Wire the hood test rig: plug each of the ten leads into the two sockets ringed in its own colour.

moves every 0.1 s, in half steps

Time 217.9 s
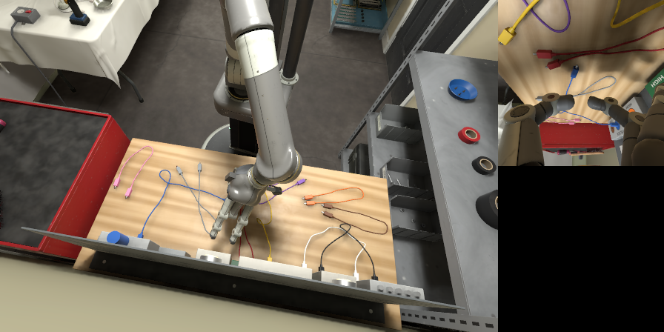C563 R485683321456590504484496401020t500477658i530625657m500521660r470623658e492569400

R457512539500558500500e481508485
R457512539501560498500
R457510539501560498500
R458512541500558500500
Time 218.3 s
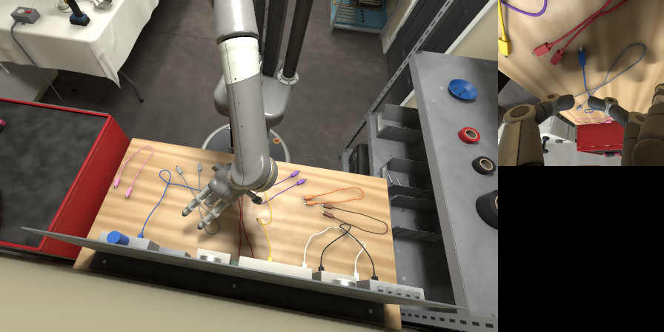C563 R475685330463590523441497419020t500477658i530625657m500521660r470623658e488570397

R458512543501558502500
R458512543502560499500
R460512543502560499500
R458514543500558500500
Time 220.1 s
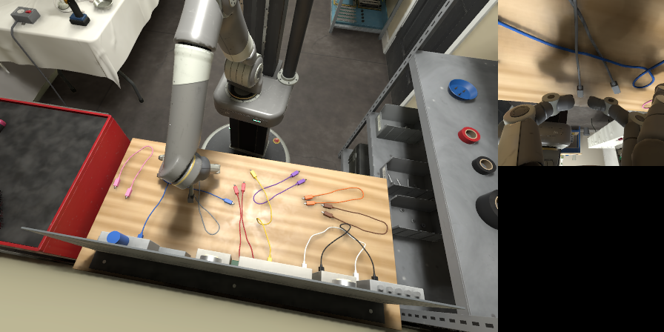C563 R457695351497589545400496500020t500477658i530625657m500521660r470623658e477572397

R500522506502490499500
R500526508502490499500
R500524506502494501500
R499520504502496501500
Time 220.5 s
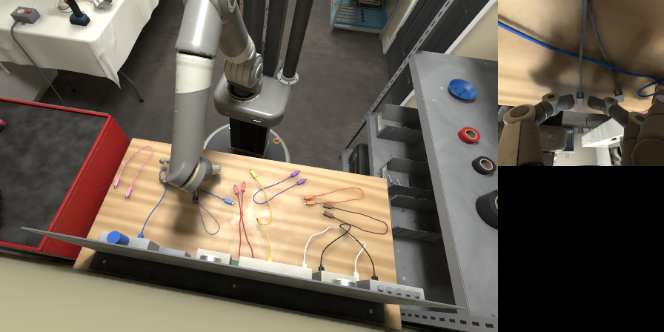C563 R457700353494589546400496494020t500477658i530625657m500521660r470623658e477574394

R499512502
R501508502
R498508501i500499501
hold
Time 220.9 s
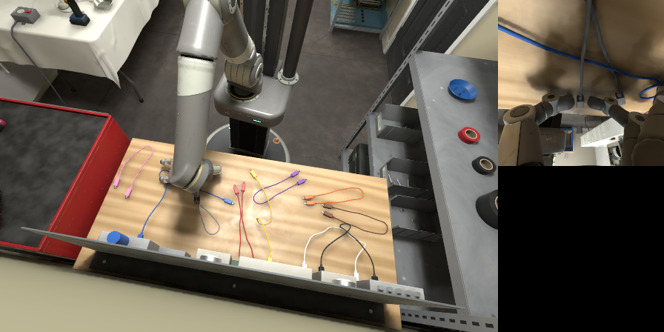C563 R457702353492589546400495493020t500477658i530627655m500521660r470623658e477574393

Ri500498502
Ri500497503
R500502500
Ri500496503
hold
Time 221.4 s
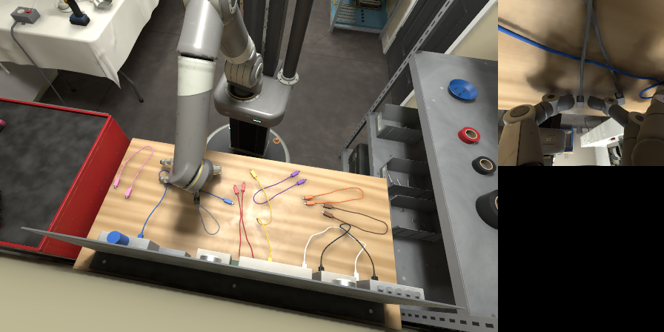C563 R457702353492589546400494493020t500477658i530626655m500521660r470623658e477574393

hold
Rt500505500i500497502m500495500r500502498
Ri500498502
Rm500495500
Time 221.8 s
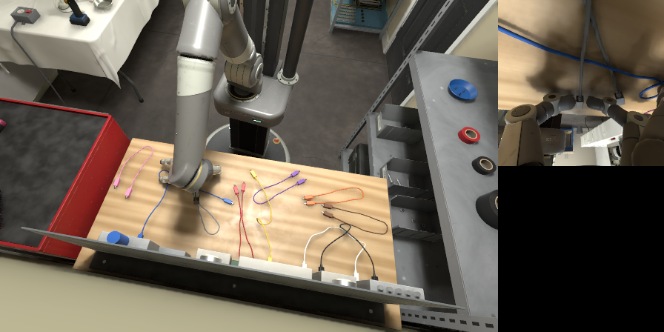C563 R457702353492589546400495494014t500480658i530627654m500518660r470623659e477574393

Rt500504500m500495500r500502498
Rt500503500m500495500
Rt500503498i500496504m500494497r500502498
Rt500512492i500494505m500480487r500499501
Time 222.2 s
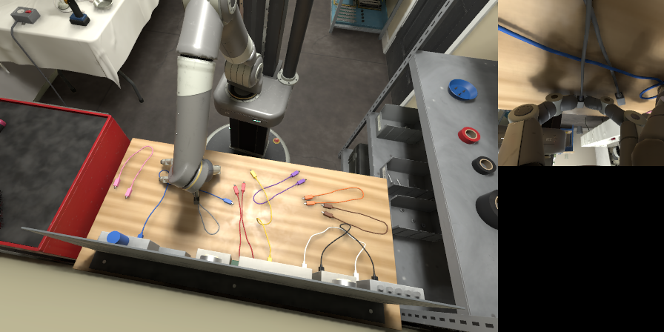C563 R457702353492589546400495494009t500482659i530627654m500515661r470622660e477574393

Rt500520486i500493506m500469477r500496504
Rt500522485i500493506m500467475r500492506
Rt500521486i500493506r500491507
Rr500492506
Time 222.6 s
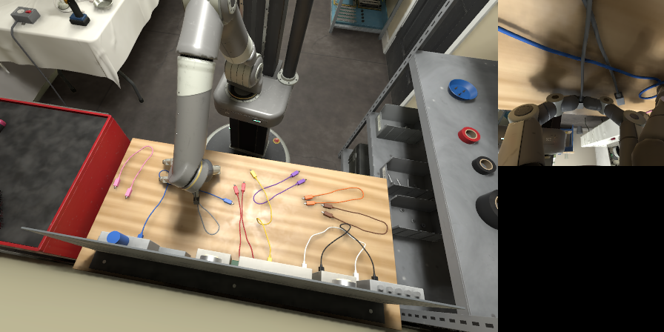C563 R457702353492589546400494494006t500484657i530626655m500514659r470615665e477574393

Ri500493506m500467476r500492505
Rr500494504
Ri500500501r500514489
Rr500517487
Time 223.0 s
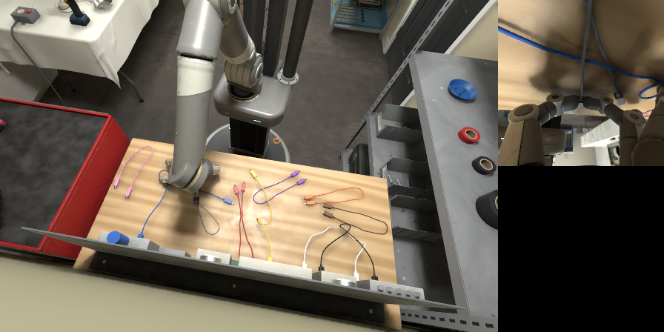C563 R457702353492589546400494494006t500484657i530626655m500514659r470610669e477574393

hold
Ri500499501r500507493
hold
Rr500504496
Rr500506495
hold
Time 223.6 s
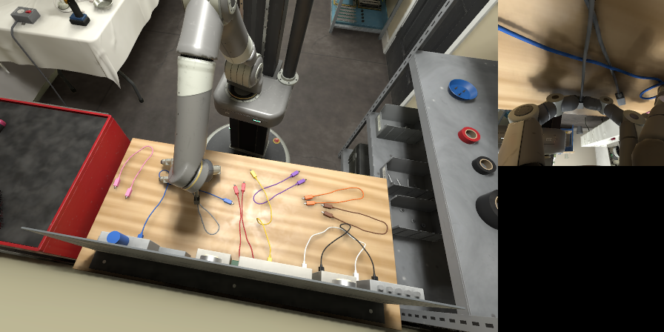C563 R457702353492589546400495494006t500484657i530627654m500513659r470623659e477574393

hold
hold
R499478498501494496500
R498452494501486496500
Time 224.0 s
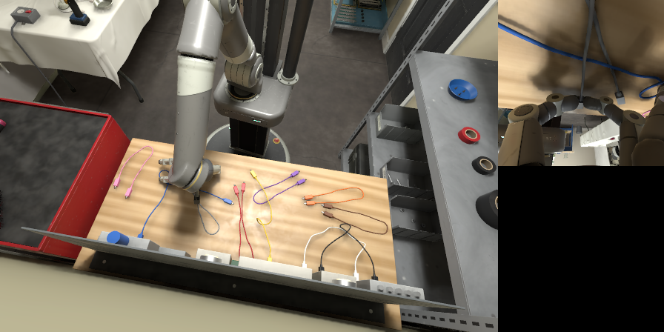C563 R457700353492589546400495492006t500484657i530627655m500513659r470627654e477574394

R501426487499474498500
R501412481499460498500
R503410476499450496500
R504416470497444497500
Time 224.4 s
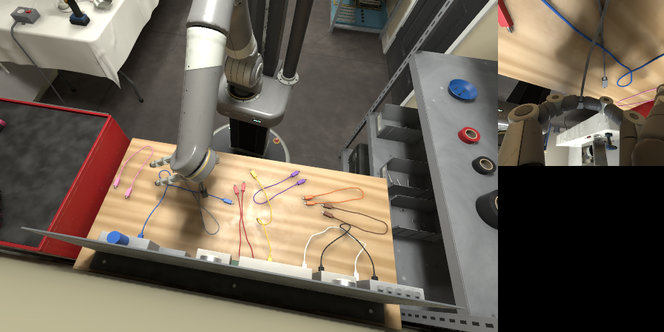C563 R457682349482590541407497464006t500484657i530626655m500513659r470627654e483568404

R503430466497440497500
R504442463496438495500
R503454462496440493500
R503462462496440493500
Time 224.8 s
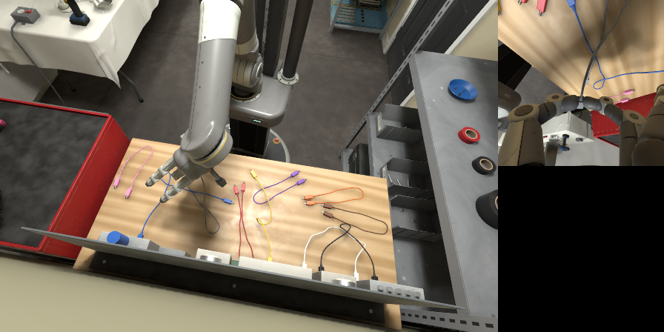C563 R457669340470592526433498426006t500484657i530626655m500513659r470628654e488565412

R506468463496440493500
R508470462498440492500
R514474461498440492500
R517478460498438492500
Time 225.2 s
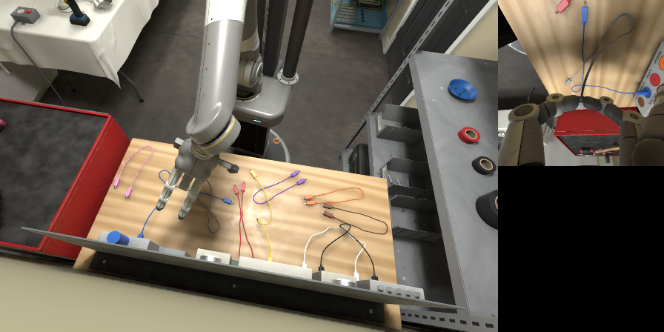C563 R459662331467594508474500403006t500484657i530626655m500513659r470628654e490564418

R522482460500438492500
R526486459500440492500
R531490456500440494500
R537492456501440496500
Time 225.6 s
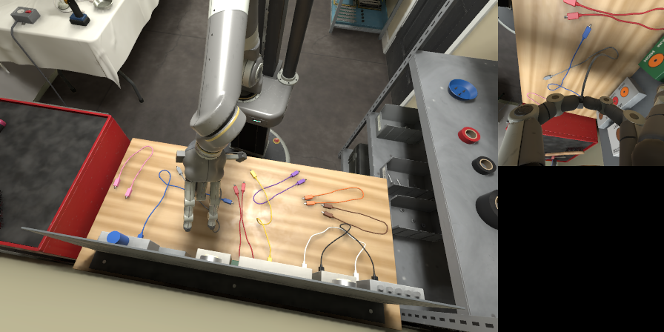C563 R465659322472596494521500402006t500484657i530626655m500513659r470628654e491563420

R544496456503440495500
R547500455503438495500
R553504453501438496500
R562508455499440498500
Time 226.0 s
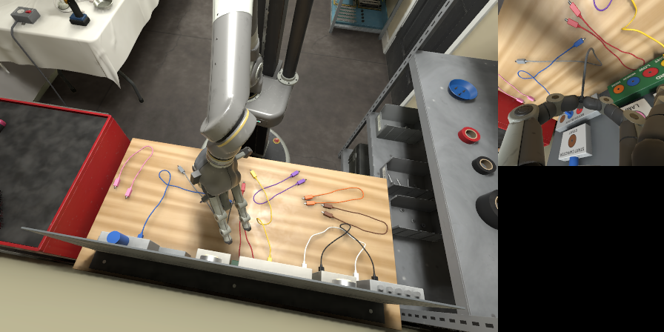C563 R476659311480597484564501423006t500484657i530626655m500513659r470628654e491564417

R573512458498440501500
R580518460496442501500
R586524467492450502500e496504487
R586526475488458503500
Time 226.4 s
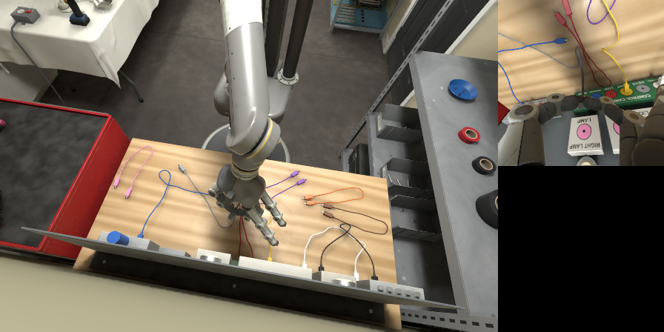C563 R494663302487596475590501457006t500484657i530626655m500513659r470628654e490565412

R589530485487466504500
R593534490485474504500
R589538491482480503500
R587542490480484504500
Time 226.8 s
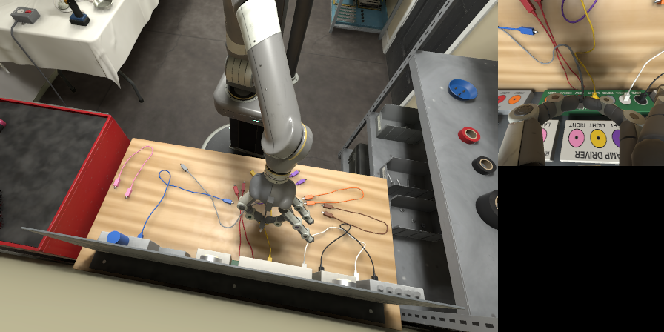C563 R514670299491592462597501478006t500484657i530626655m500513659r470628654e493566410

R579548479482488501500
R571554465484488501500
R549558446486490502500
R529556435490494501500
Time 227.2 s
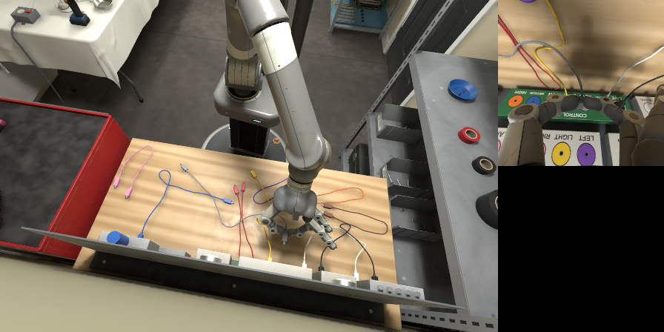C563 R529682291493587451599501487006t500484657i530626655m500513659r470628654e496569399

R511546438494496500500
R499534452
R495516474
hold
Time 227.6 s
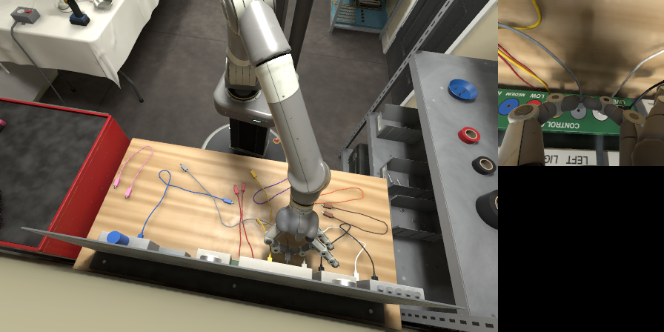C563 R531689281494586449599501489006t500484657i530626655m500513659r470628654e497575388

hold
hold
hold
hold
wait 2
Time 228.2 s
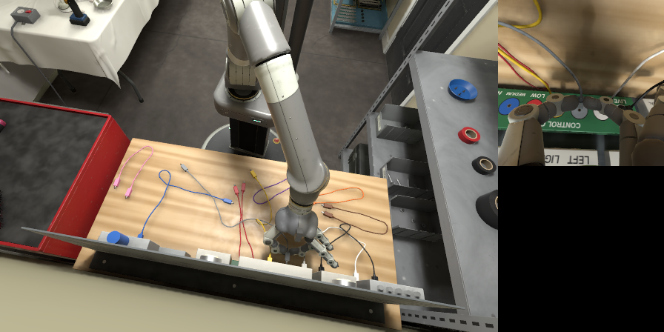C563 R531689280494586449599500489006t500484657i530626655m500513659r470628654e497575389

hold
R500500492504500499500
R497498484510498497500
R496498480
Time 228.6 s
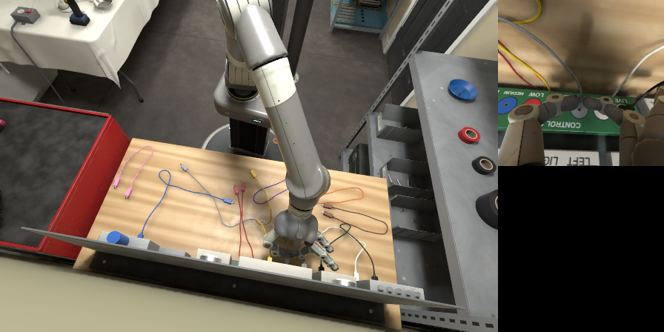C563 R530689278495588452599500489006t500484657i530626655m500513659r470628654e495576386

R497500484
R499500488
R499498488
R497500488
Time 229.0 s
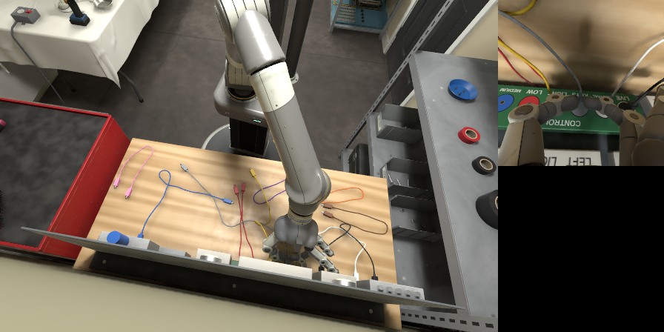C563 R530689276495588452599500489006t500484657i530626655m500514659r470628654e494577384

R496502487
R496504485
R494504481
R495504476r500499501
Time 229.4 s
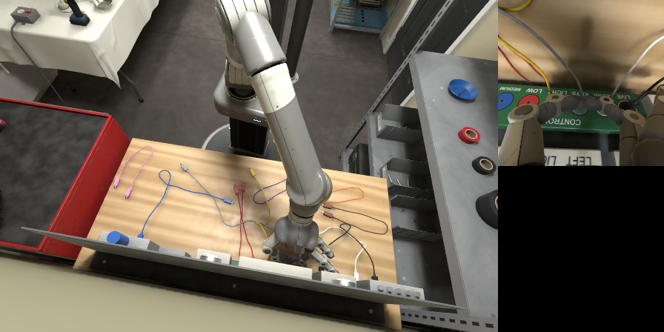C563 R530688275494588452599500488006t500484657i530626655m500514659r470628654e495578383

R495508474
R494510473
R494510471
R492510467
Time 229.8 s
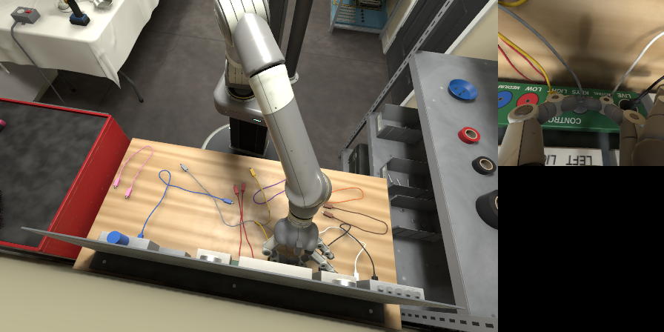C563 R530688274495588452599500489006t500484657i530626655m500514659r470627655e494579382

R492512467r500499501
R493512469
R494512471
R496510478r500498502
R497510488r500497502
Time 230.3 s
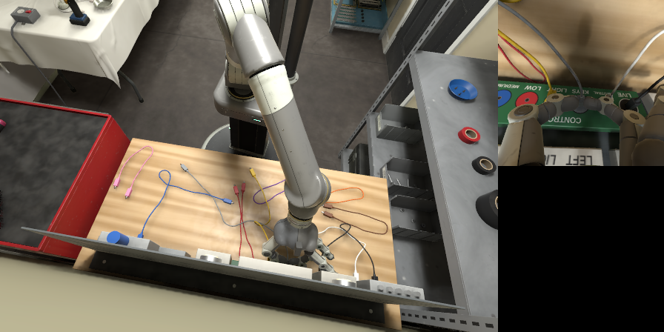C563 R530688273495588452600500490006t500484657i530626655m500514659r470627655e494579382

R499508496r500498501
R499508504r500499500
Rr500499501
R499506502r500501500
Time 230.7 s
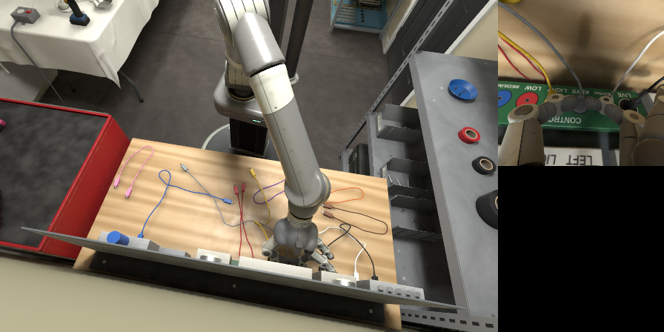C563 R530688274495587452599500490006t500484657i530626655m500514659r470626655e494578383

Rr500496504
Rr500495505
Rt500516490m500474483r500498502
Rt500506497m500490495r500501500
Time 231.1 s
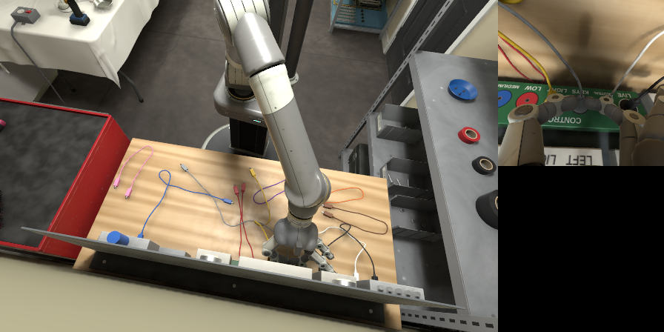C563 R530688274495587452600500490006t500484657i530626655m500514659r470625656e494578383

Rt500499500m500500501r500502498
Rt500498500m500502500
Rt500496500m500503500
Rt500495499m500503499
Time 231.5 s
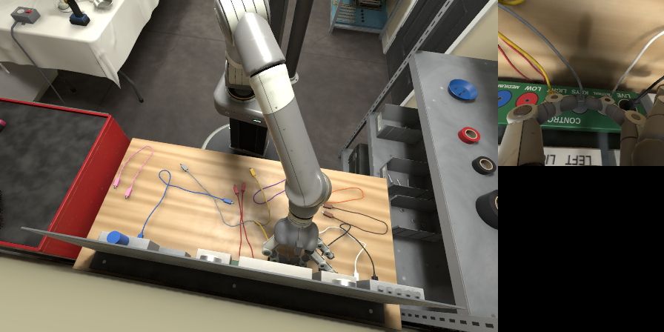C563 R530688274495588452599500490010t500482657i530626655m500516660r470625656e494578383

Rt500494500i500499501m500505499
Rt500493501m500505500r500500499
R496506501
Rt500494503i500499501m500501501r500498501
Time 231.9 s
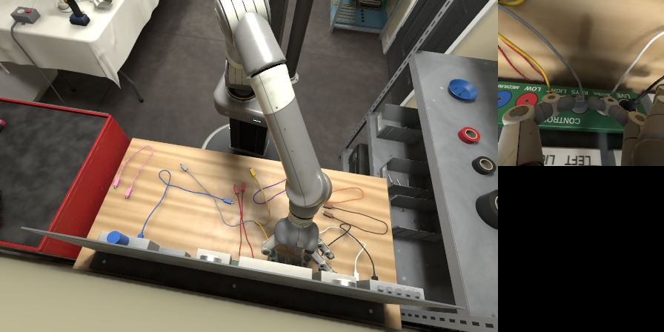C563 R530688274495588452599500490019t500478656i530626656m500521660r470623658e494578383

Rr500502498
hold
Rt500497502
Rr500504496
Rt500498502r500505495
R496506501
R496494516t500499502r500505494
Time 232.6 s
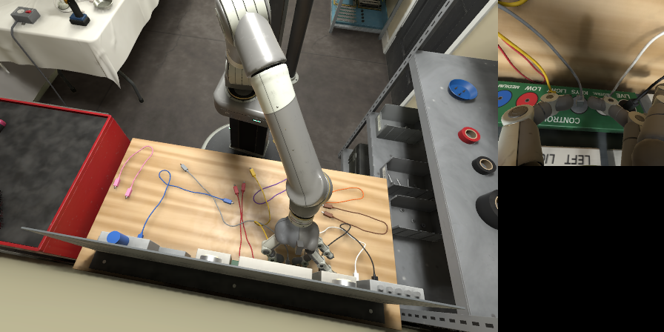C563 R530688274495588452599501490022t500475658i530625657m500521660r470622660e495578383

R497480534498500501500r500506494
R498462551492494509500t500501501r500504496
R494452560484488517500t500502499r500503497
R477454559478480523500t500503499
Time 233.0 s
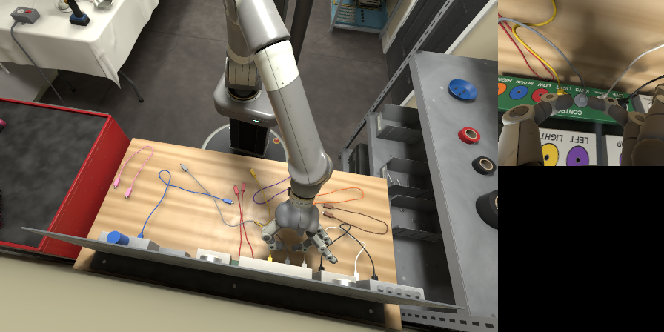C563 R529681284491584446600507494022t500475660i530625657m500521660r470622659e497571396

R461460551475472522500t500502498
R443474533477464515500r500503497
R430488518481458507500r500503497
R425500515488456501500
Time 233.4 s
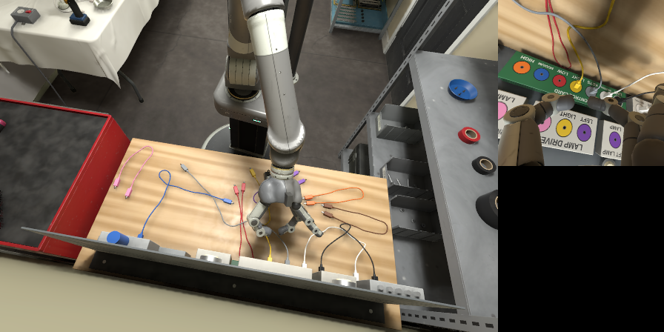C563 R517674291499572431596519518020t500477658i530625657m500521660r470621660e496564415

R427510521496458499500r500503497
R429514529499462502500r500503497
R435516533499466504500r500503497
R441518542503466503500r500503497
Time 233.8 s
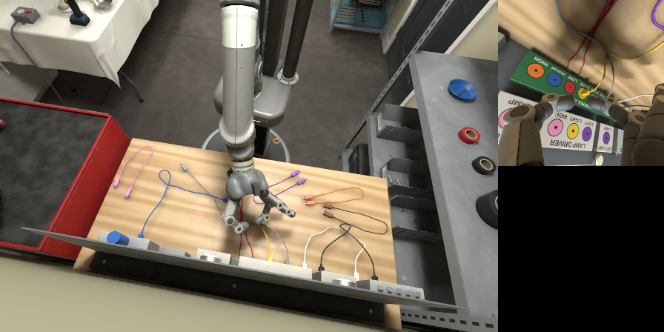C563 R502677298518571432586522545020t500477658i530625657m500521660r470619662e493563420

R447524549511464503500r500503497
R452526551518462503500r500503497e487502485
R455528553520462505500r500506494
R459530552524462505500
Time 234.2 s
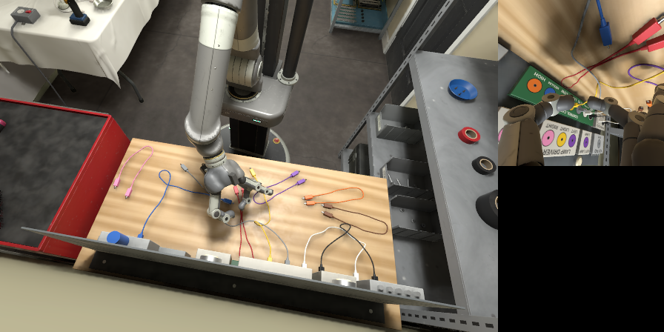C563 R492683310534578447569518570020t500477658i530625657m500521660r470618663e490564418

R459530552528462509500
R459534552528464509500
R462538548527466507500
R473536535524468503500
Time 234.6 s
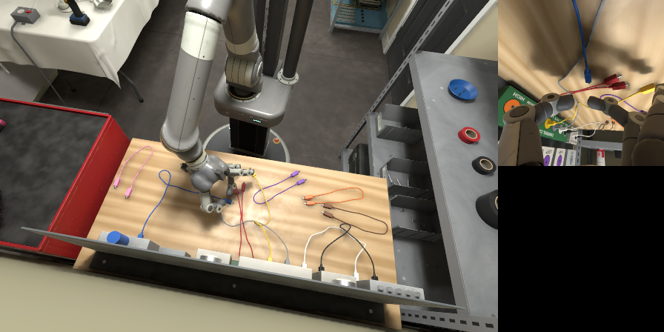C563 R483690323540588474546505589020t500477658i530625657m500521660r470619662e485566410

R483530520519474501500
R492518507511486501500
R498506501
hold
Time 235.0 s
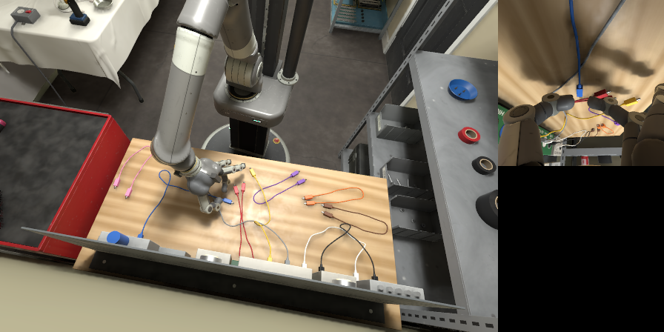C563 R480694326542590487535497594020t500477658i530625657m500521660r470619662e483569403

R502500499500500500500
hold
hold
hold
hold
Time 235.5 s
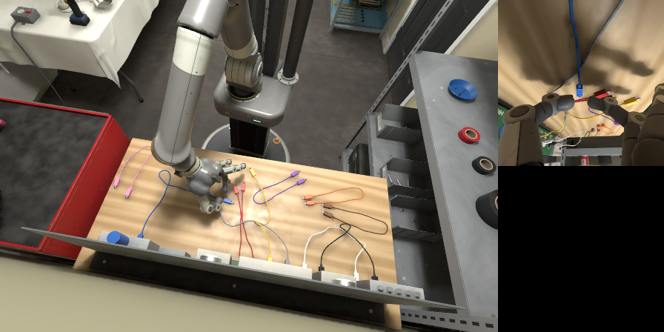C563 R481694326542590487535497594020t500477658i530625657m500521660r470619662e483569403

R501506498499498498500
R503514497498496494500
R503524495500496492500
R503528497500496492500
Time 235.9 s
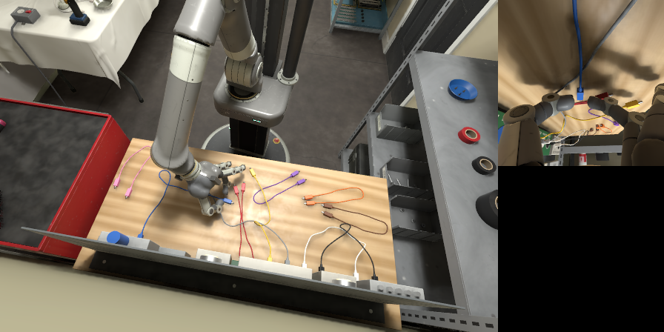C563 R481698325547588488532496595020t500477658i530625657m500521660r470619662e481570400

R505524496498496494500
R506518498
R502514499499500498500
R500510500
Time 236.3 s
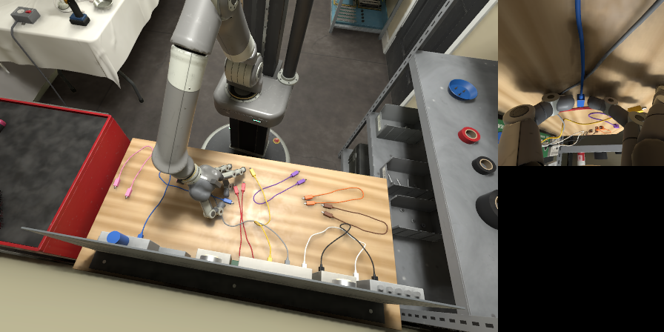C563 R482702325549586489531495595020t500477658i530626656m500521660r470619662e478572396

R500506500
hold
R501502502i500498502
Ri500497502
hold
Rt500500501i500497503
